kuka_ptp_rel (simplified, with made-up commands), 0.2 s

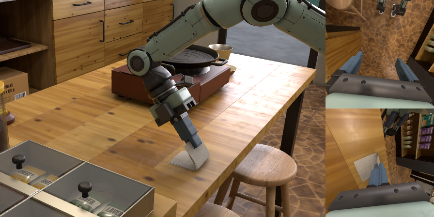R joints 30 38 -46 82 38 90 -85, 185 -481 799, 0 64 -76, 0 76 64, 2. L joints -40 34 -2 80 -21 73 44, 359 -62 961, 0 0 -100, 0 100 0, 94. Torso joints 272. Camera 979 -118 1250, -80 -46 -39, -51 86 5

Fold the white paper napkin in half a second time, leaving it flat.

R: PTP_REL {A1 4.35, A2 4.65, A3 2.13, A4 -6.30, A5 1.68, A6 4.77, A7 -0.04}
R: GRIP(0.1)
L: PTP_REL {A1 -0.01, A2 0.08, A3 0.00, A4 -0.10, A5 0.00, A6 0.04, A7 0.00}
